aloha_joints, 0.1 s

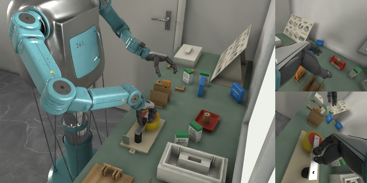R joints 64 33 -92 92 67 -37 -6, 445 -57 87, 1 -1 -100, 39 92 0, 38, tips 15 23 125, 21 79 126, 6 72 126. L joints 2 47 -36 130 -19 -64 134, 444 222 192, 65 -50 -58, -61 -79 0, 79, tips 15 0 125, 21 -94 126, 4 -94 126. Torso joints 425. Base. Camera 773 -898 846, -33 76 -56, 91 41 2
[0.035, 0.823, -0.622, 2.275, -0.338, -1.111, 2.344, 0.83, 0.015, 0.000, 0.125, 0.021, -0.094, 0.126, 0.004, -0.094, 0.126, 1.116, 0.578, -1.606, 1.610, 1.164, -0.646, -0.101, 0.39, 0.015, 0.023, 0.125, 0.021, 0.079, 0.126, 0.006, 0.072, 0.126, 0.425, 0.000, 0.000, 0.000]

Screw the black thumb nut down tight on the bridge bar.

[0.026, 0.827, -0.621, 2.285, -0.345, -1.113, 2.348, 0.83, 0.015, 0.000, 0.125, 0.021, -0.094, 0.126, 0.004, -0.094, 0.126, 1.152, 0.528, -1.615, 1.481, 1.602, -0.731, -0.725, 0.23, 0.015, 0.023, 0.125, 0.025, 0.067, 0.124, 0.006, 0.072, 0.126, 0.425, 0.000, 0.000, 0.000]
